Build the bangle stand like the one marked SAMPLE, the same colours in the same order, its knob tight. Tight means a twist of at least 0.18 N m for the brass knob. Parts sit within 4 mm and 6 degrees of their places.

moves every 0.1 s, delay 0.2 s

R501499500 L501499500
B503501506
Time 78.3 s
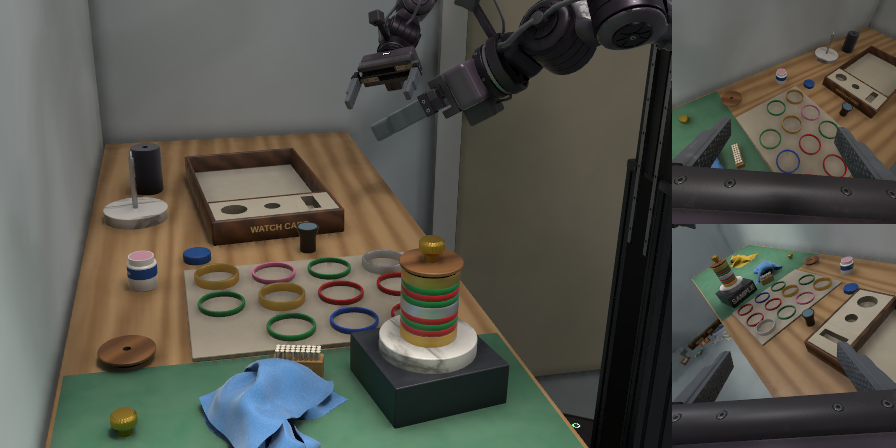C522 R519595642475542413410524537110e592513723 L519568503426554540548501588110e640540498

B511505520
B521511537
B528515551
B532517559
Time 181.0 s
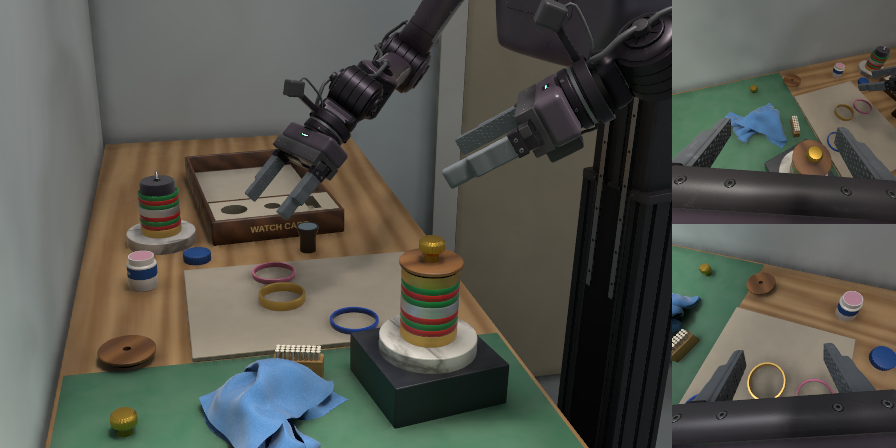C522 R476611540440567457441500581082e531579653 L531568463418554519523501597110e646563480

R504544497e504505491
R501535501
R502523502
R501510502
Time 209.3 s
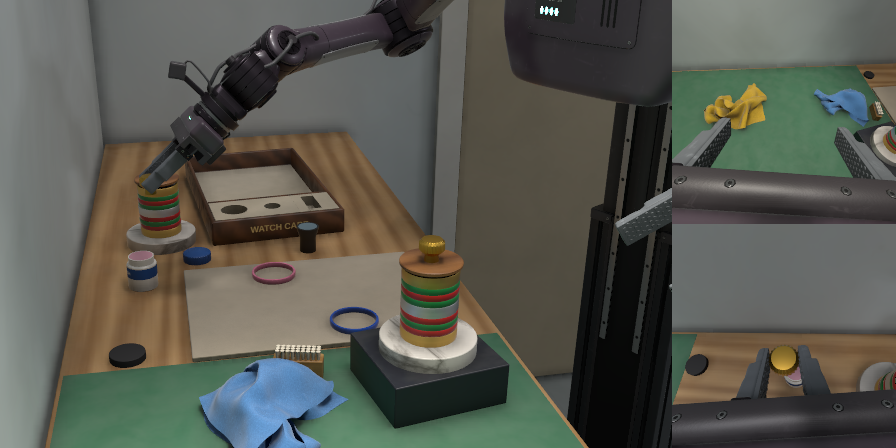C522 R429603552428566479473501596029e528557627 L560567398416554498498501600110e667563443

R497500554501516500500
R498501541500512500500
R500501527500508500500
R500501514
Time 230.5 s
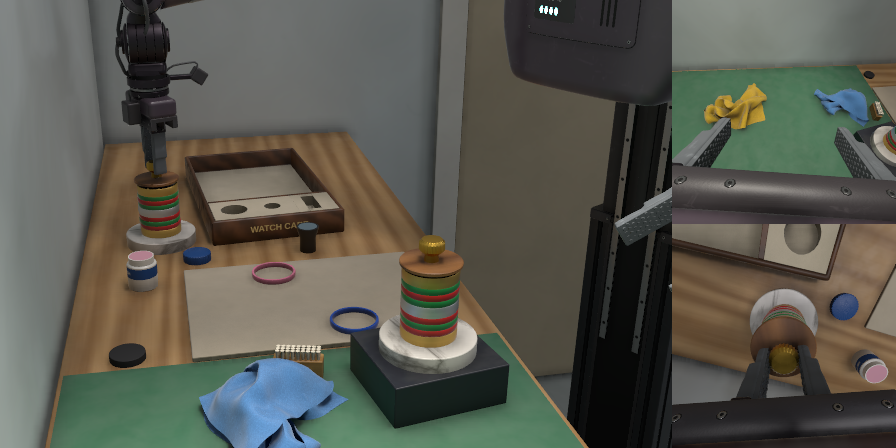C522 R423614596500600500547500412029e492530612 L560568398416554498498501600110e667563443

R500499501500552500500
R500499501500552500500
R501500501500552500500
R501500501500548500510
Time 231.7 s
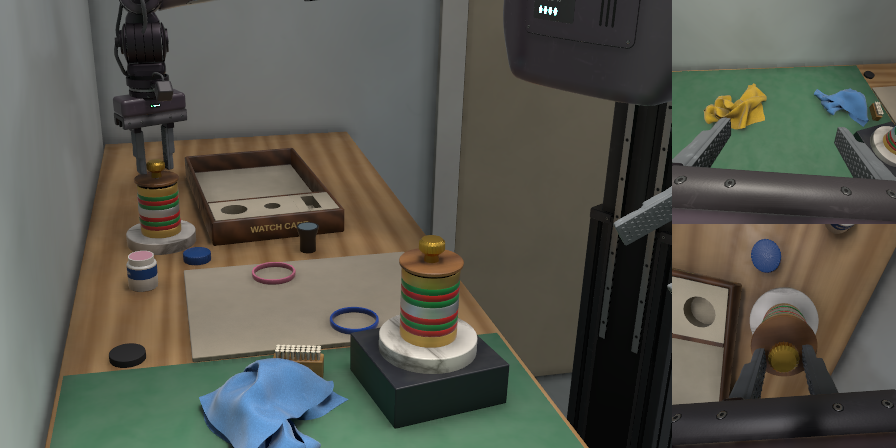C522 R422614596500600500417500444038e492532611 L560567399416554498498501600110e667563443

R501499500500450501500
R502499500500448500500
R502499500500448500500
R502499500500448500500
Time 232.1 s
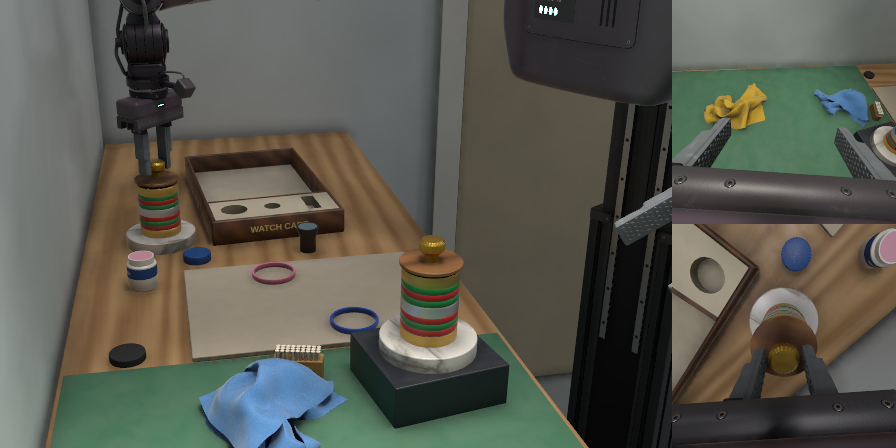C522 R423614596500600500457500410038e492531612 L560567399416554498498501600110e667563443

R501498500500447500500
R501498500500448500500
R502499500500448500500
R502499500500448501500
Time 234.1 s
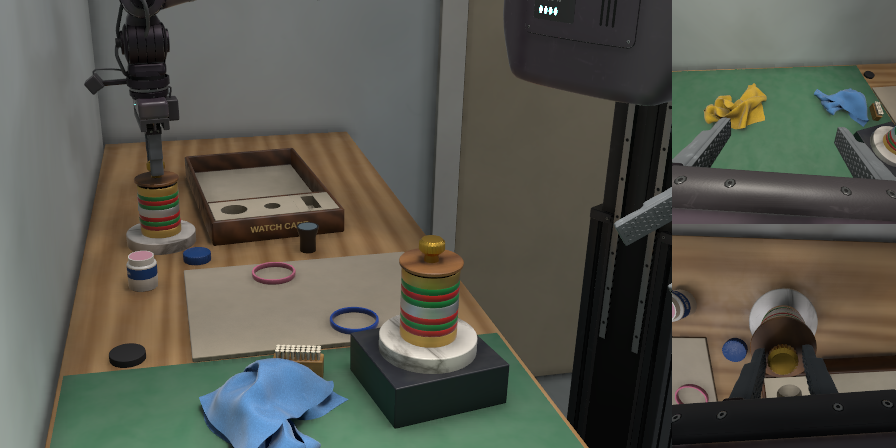C522 R423614596500600500460500591038e492526612 L560568399416554498498501600110e667563443

R501499500499470500500
R501499500499490500500
hold
R502499500500500500486
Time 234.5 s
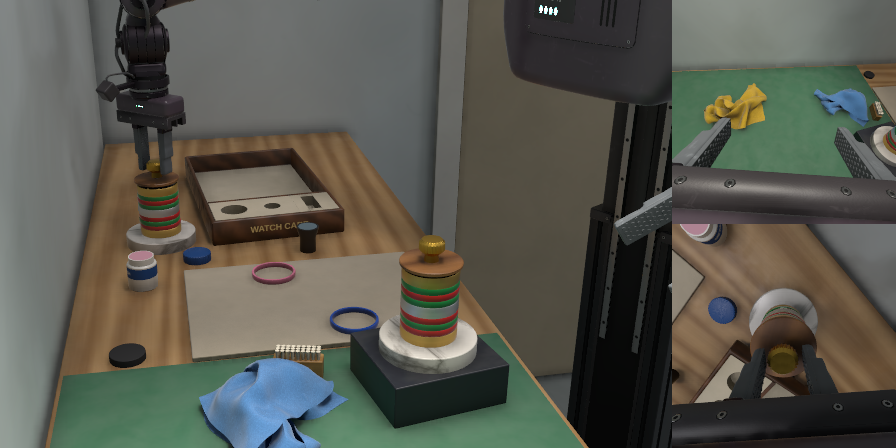C522 R423614596500600500412500548038e491526612 L560567399416554498498501600110e667563443

hold
hold
hold
hold
hold
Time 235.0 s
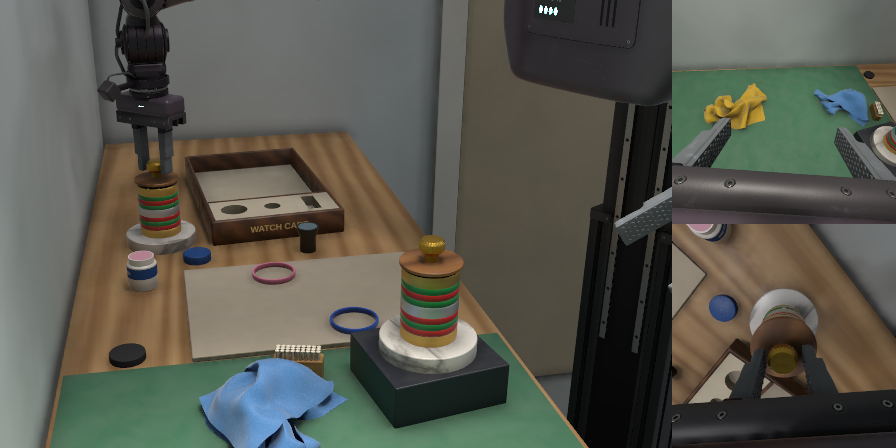C522 R423614596500600499411501546032e491526612 L560568399416554498498501600110e667563443

hold
R500499500500500501493
R500499500500500501504
hold
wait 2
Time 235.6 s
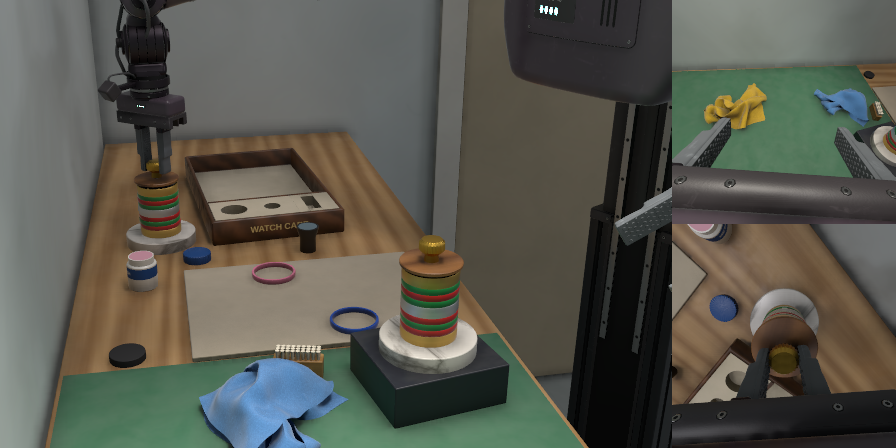C522 R423614596500600499411501546029e492526612 L560568398416554498498501600110e667563443

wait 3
R500499501500523500500
R500499501500545500500
R501499500501552500500
R500499500501553500500
R500499501500553501500
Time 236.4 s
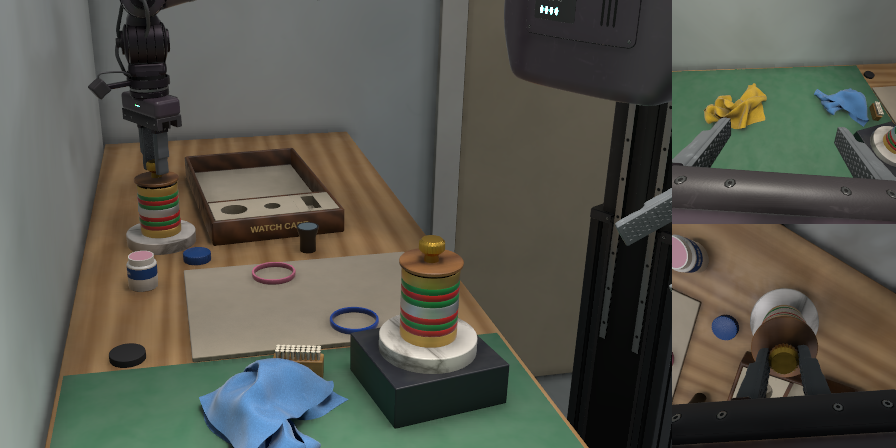C522 R423614596500600499439501579029e492526612 L560568398416554498498501600110e667563443

R500499501500552501500e499499500
R500499501501552500500
R500499501501553500500
R500499501501553500500
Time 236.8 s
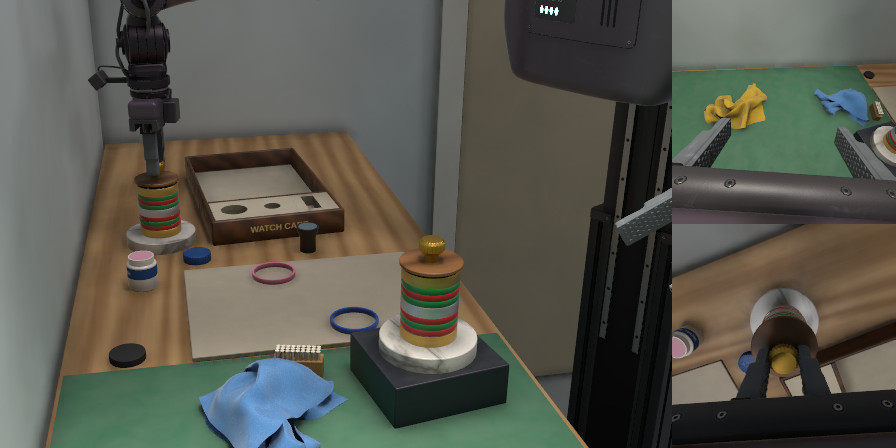C522 R423614595500600499514500599029e492527612 L560568398416554498498501600110e667563443

R500499501501553501500
R500499501501553500500
R500499501501553500500
R501499501501553500500
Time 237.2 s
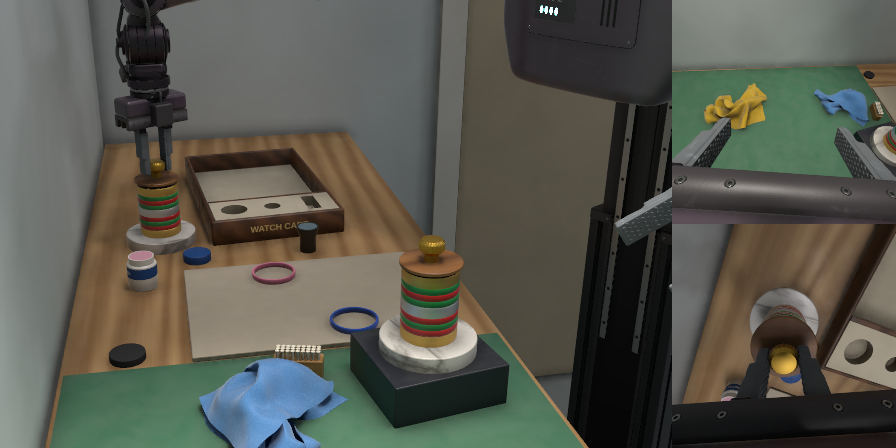C522 R423614595500600500581500558029e492527612 L560568398416554498498501600110e667563443

R501499501500552500500
R501499501500552500500
R501499501500553500500
R501499501500553500500
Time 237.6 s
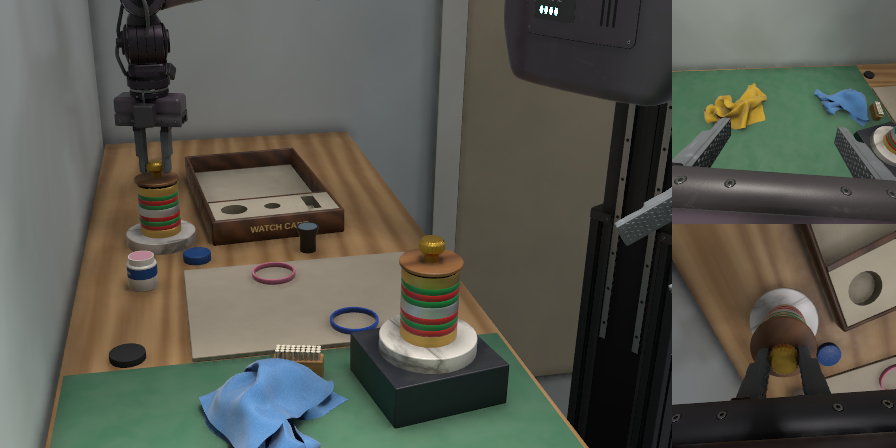C522 R423614595500600500598500482029e492529612 L560568398416554498498501600110e667563443

R501499501500553500500
R501499501500553500500
R501499501500553500500
R501499501500552500500
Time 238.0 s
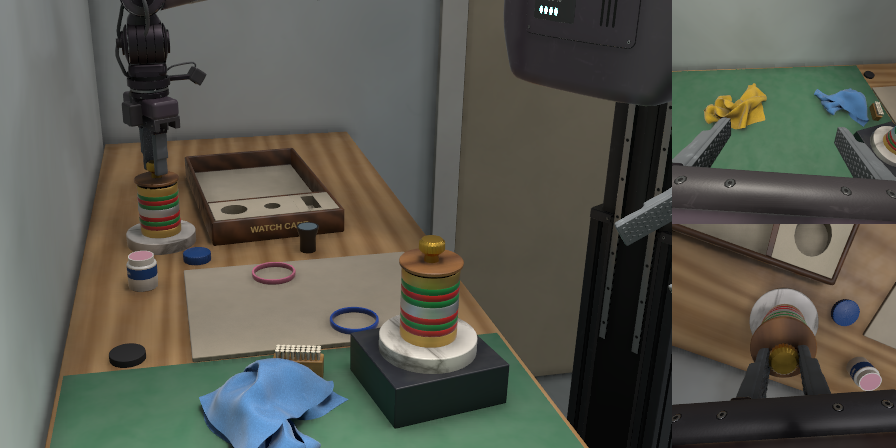C522 R423614595500600500555500417029e492530612 L560568398416554498498501600110e667563443

R501499501500552500500e497501497
R501499501500553500500
R501499501500553500500
R501499501500552500500
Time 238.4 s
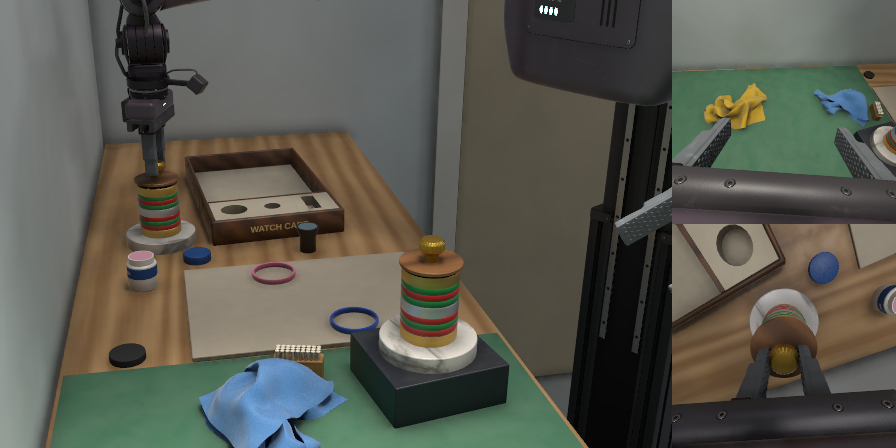C522 R423614596500600500479500402029e492531612 L560568398416554498498501600110e667563443

R501499500500548500510
R501499500500530500509
R501499500500510500500
R501499500500502500500
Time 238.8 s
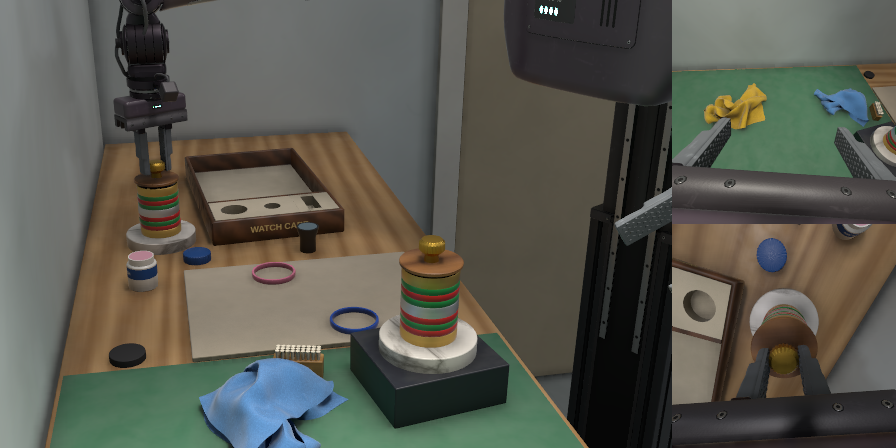C522 R423614596500600500419500442029e492532611 L560568398416554498498501600110e667563443

R501499500500496500500
R502499500500477500500
R502499500500458500500
R502499500500450500500
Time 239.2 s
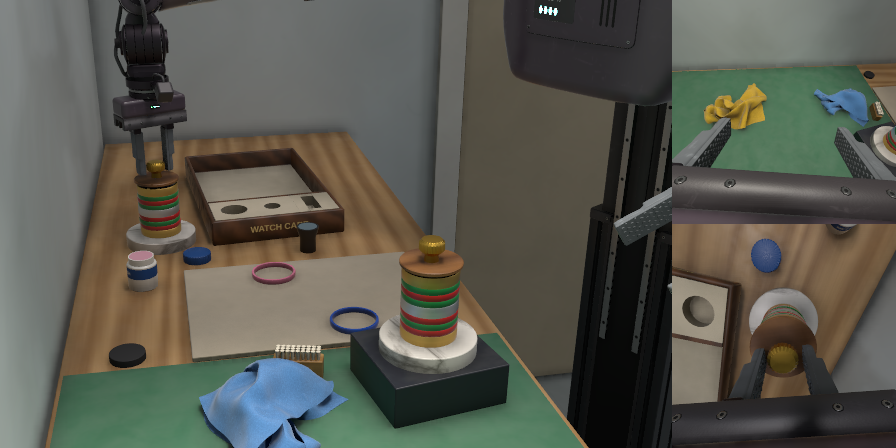C522 R422614596500600500421500439038e492532611 L560568398416554498498501600110e667563443

R502499500500448500500
R501499500500448500500
R501499500500448500500
R502499500500448500500
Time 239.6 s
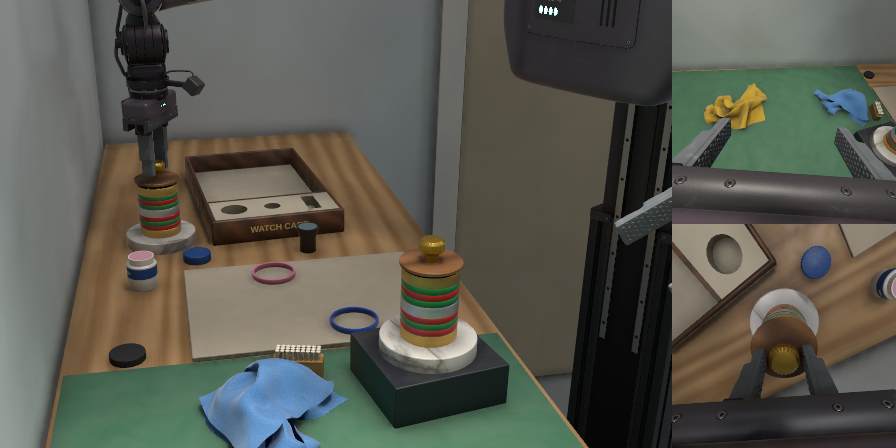C522 R423614596500600500485500401038e492531611 L560567399416554498498501600110e667563443

R502498500499448500500
R502499500499448500500
R501499501500448501500
R501499501500448501500
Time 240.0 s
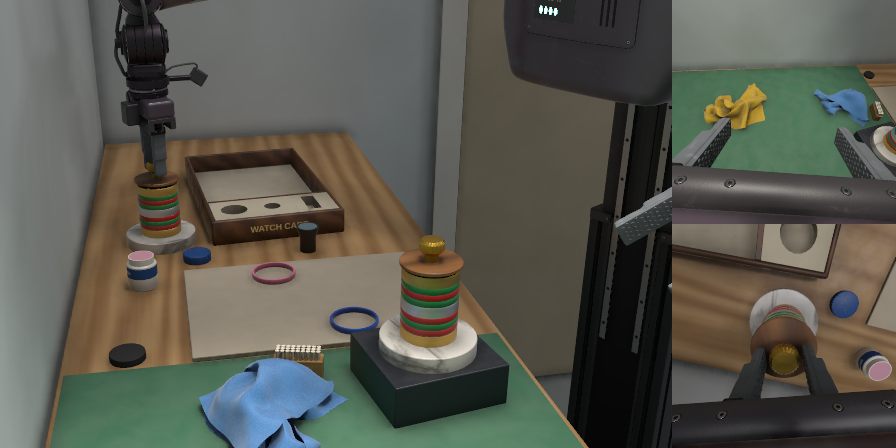C522 R423614596501600500560499420038e492530611 L560568399416554498498501600110e667563443

R501499500500448500500
R502499499500448500500
R502499499500448500500
R501499500500448501500
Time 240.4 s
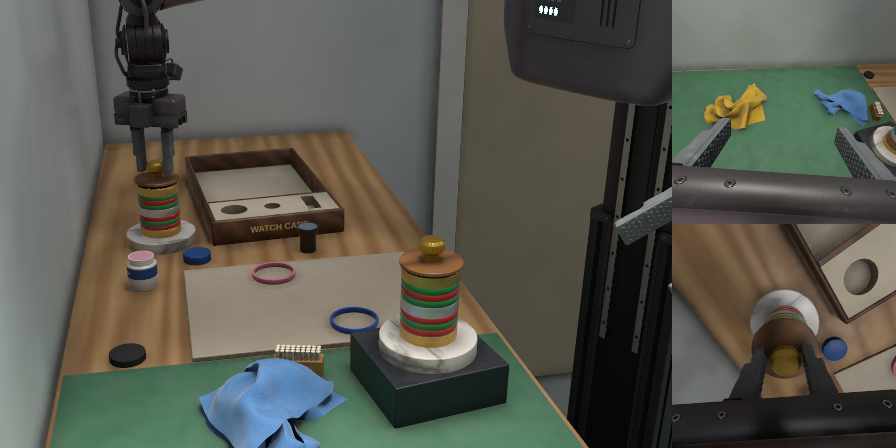C522 R423614596500600500599500487038e492529612 L560567399416554498498501600110e667563443

R501499500500448501500
R502499500500448500500
R502499500500448500500e497496498
R501499500500448500500
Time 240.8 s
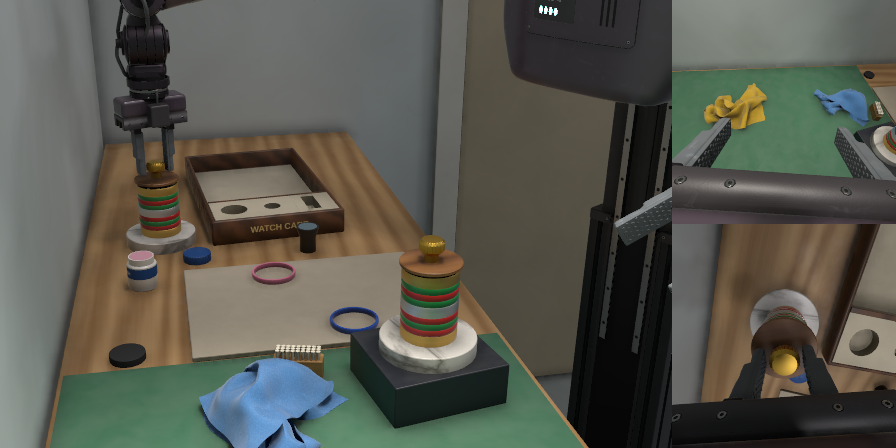C522 R423614596500600500578500562038e492528612 L560567399416554498498501600110e667563443

R501498500500448501500
R502499500500448500500
R502499501500448500500
R501499500500448500500
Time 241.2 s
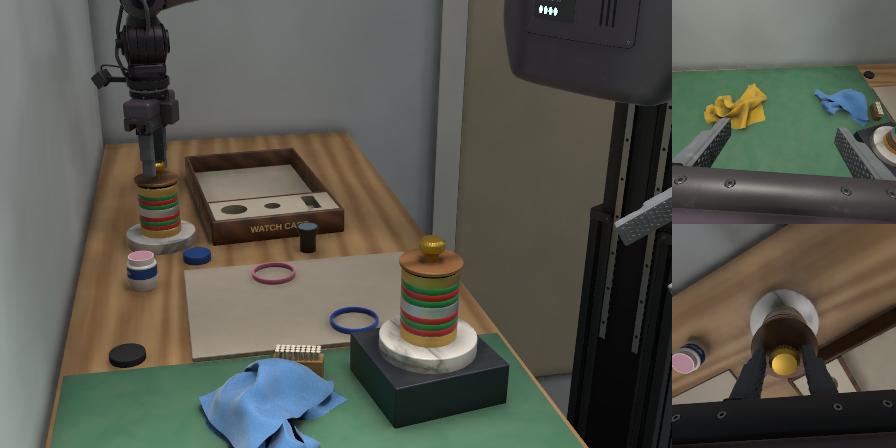C522 R423614596500600500510500600038e492527612 L560568398416554498498501600110e667563443

R501499500500448500500
R501499500500448500500
R501499500500452500500
R502499500499470500500
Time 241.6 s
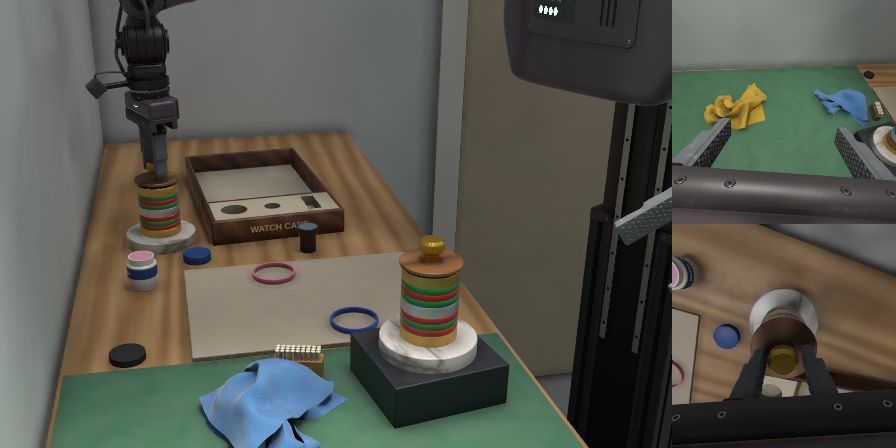C522 R423614596500600500436500576038e491526612 L560568399416554498498501600110e667563443

hold
R502499500500499500500
R501499500500500500486
hold
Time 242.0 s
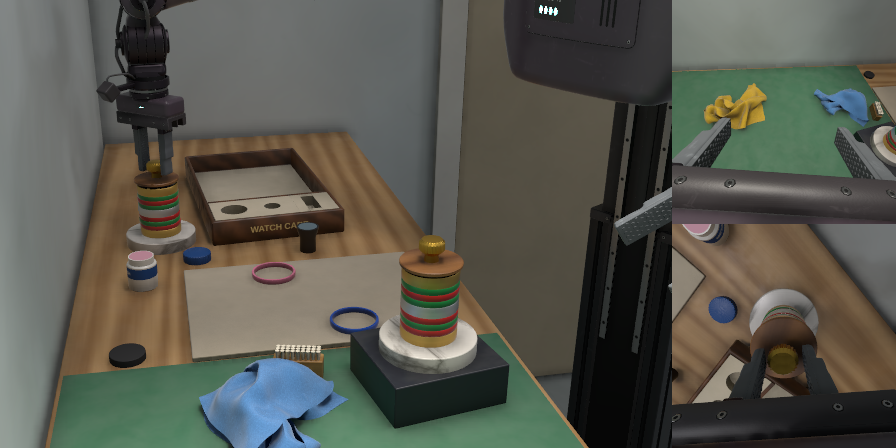C522 R423615596500600500412501548038e491526612 L560567399416554498498501600110e667563443

hold
hold
hold
hold
R501498501500500501493
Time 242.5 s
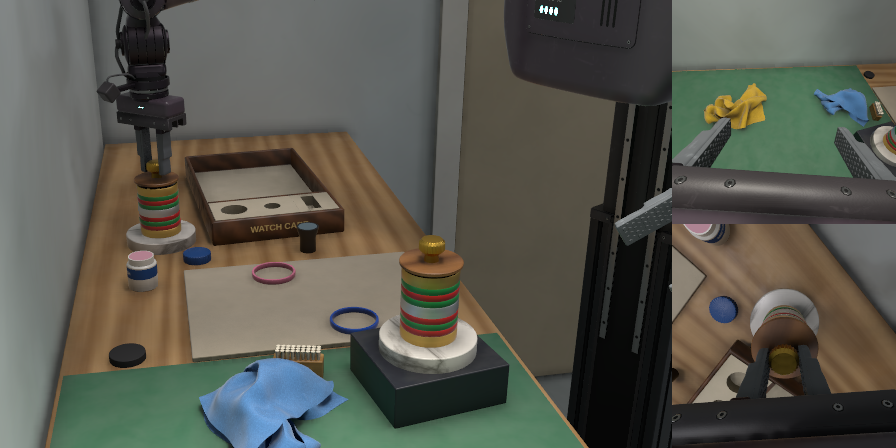C522 R423615595501600499412501548029e491526612 L560568398416554498498501600110e667563443

R501498501500500501504
hold
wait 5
R501498501501522500500
R500498501501545500500
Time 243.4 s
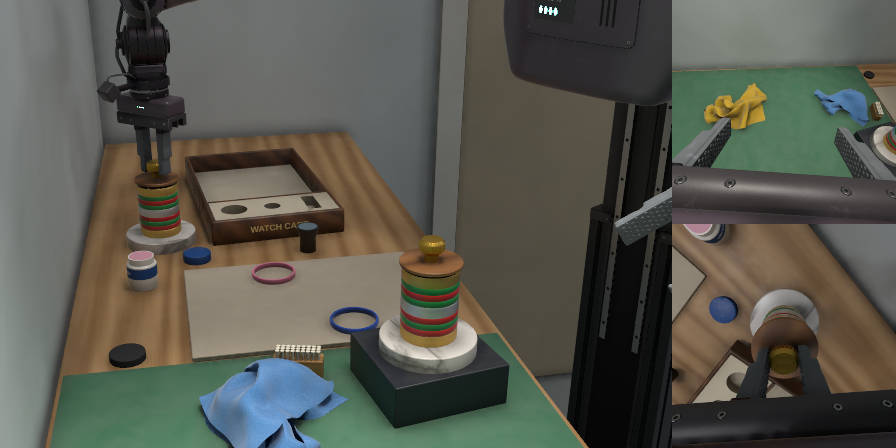C522 R423615595500600499412501548029e492526612 L560568398416554498498501600110e667563443

R501498501500552501500
R501498501500553501500
R501498501501553500500
R501498501501552500500
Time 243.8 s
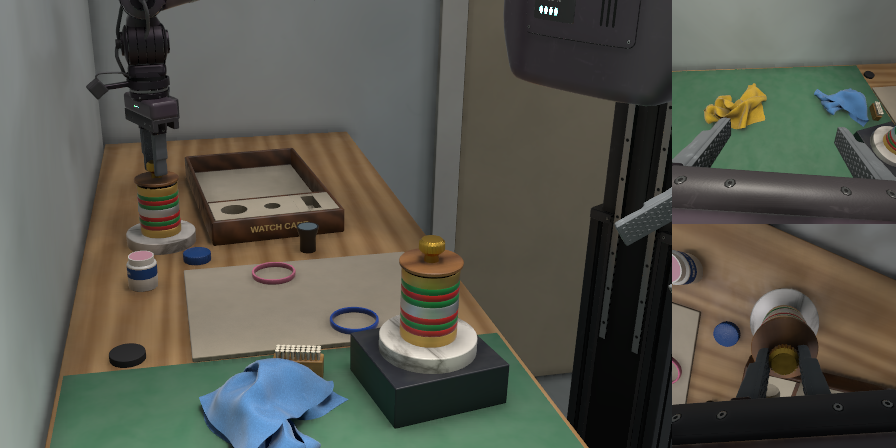C522 R423615596500600499448501586029e492526612 L560568398416554498498501600110e667563443

R501498501500553500500
R501499501500553500500
R501499501501553500500
R501499501501553500500e497499497
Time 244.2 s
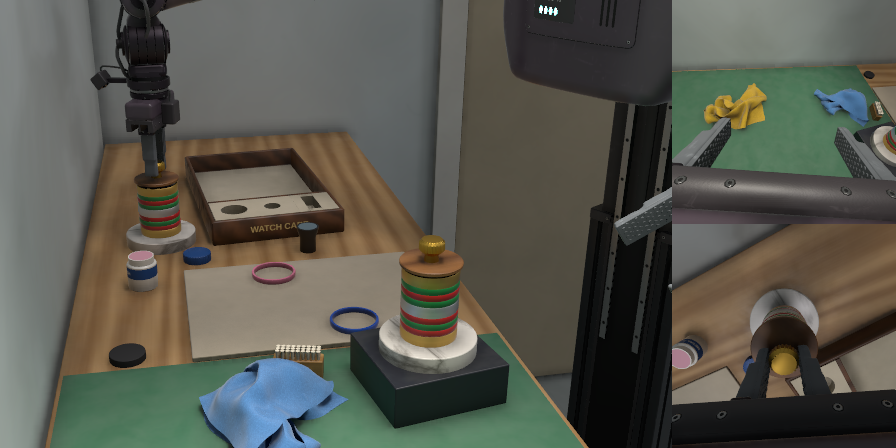C522 R423615596500600499525501597029e492527612 L560568398416554498498501600110e667563443

R501499501501553500500
R501499501500553500500
R501499501500552500500
R501499501500552500500
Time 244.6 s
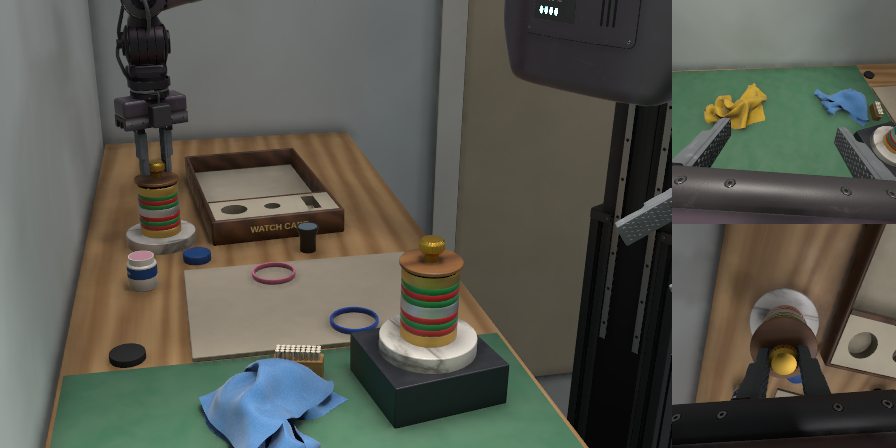C522 R423615596500600500587500549029e492527612 L560568398416554498498501600110e667563443

R501499501500553500500
R501499501500553499500
R501499501500553499500
R501499500500553500500
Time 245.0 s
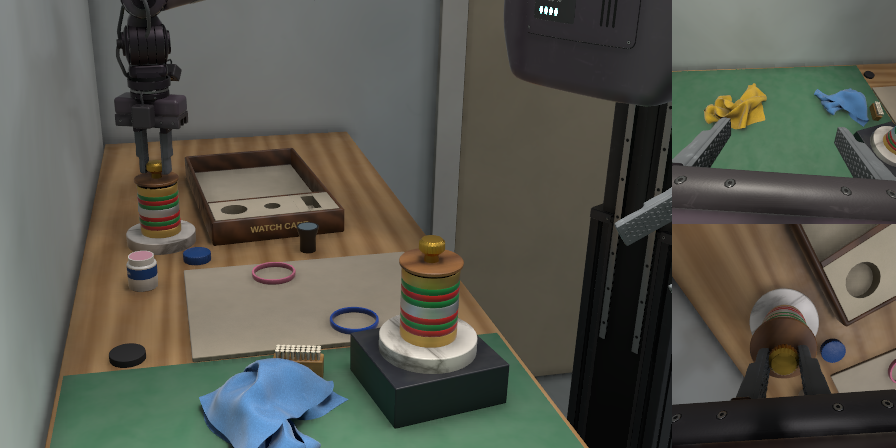C522 R423615596500600500596500472029e492528612 L560568398416554498498501600110e667563443

R501499500500553500500
R501499501500553500500
R501499501500552500500
R501499501500553500500
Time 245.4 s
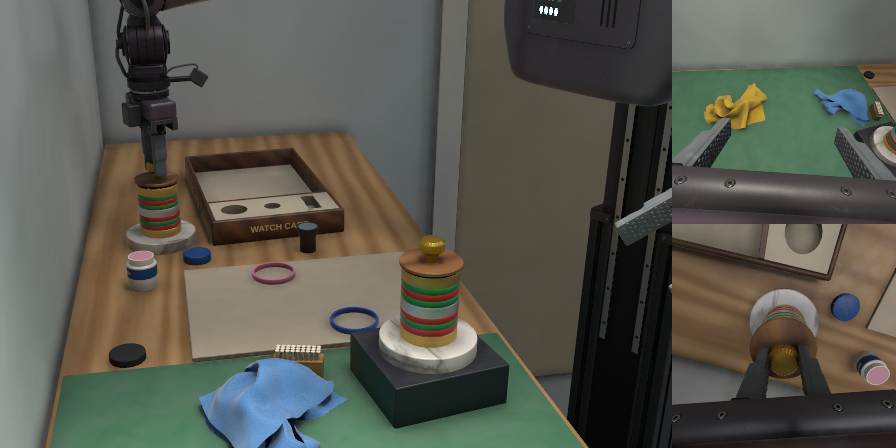C522 R423615596500600500547500412029e492530612 L560568398416554498498501600110e667563443

R501499501500553500500
R501499501500553500500
R501499501500553500500
R501499501500549500510
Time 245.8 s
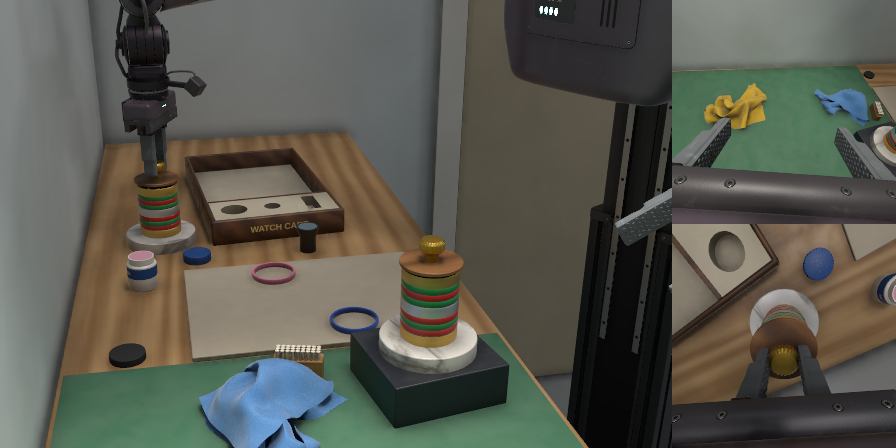C522 R423615596500600500469500405029e492531611 L560568398416554498498501600110e667563443

R501499500500530500509
R501499501500511500500
hold
R501499500
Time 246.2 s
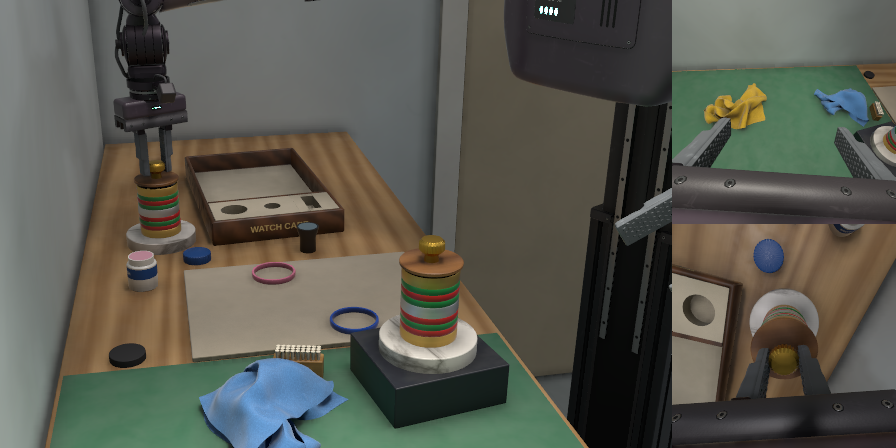C522 R423615596500600500418500443029e492532611 L560568398416554498498501600110e667563443

hold
R502499499500496500500
R502499500500477500500
R502499500500458501500
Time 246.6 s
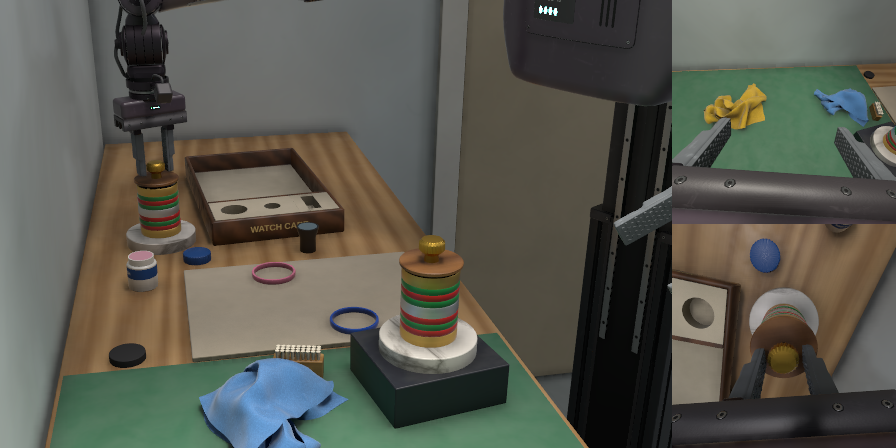C522 R422615596500600500417500445038e492532611 L560568399416554498498501600110e667563443

R501498500500450501500
R502499500500448500500
R501499499500448500500
R501499500500448500500
